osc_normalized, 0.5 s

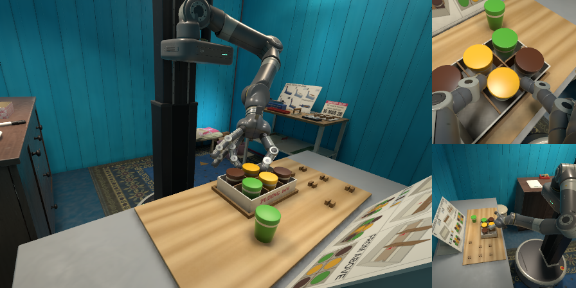R 542 -105 82, 51 -57 -64, -74 -67 0, 50, tips 0 -39 176, 30 111 167, 0 35 178, -30 109 168. Base. Camera 880 -559 341, -70 63 -34, 65 76 8

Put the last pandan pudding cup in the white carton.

[0.006, -0.002, 0.181, 0.000, 0.000, 0.000, 0.25, 0.000, -0.010, 0.000, 0.000, 0.068, -0.051, 0.000, 0.011, 0.000, 0.000, 0.081, -0.056, 0.000, 0.000, 0.000]
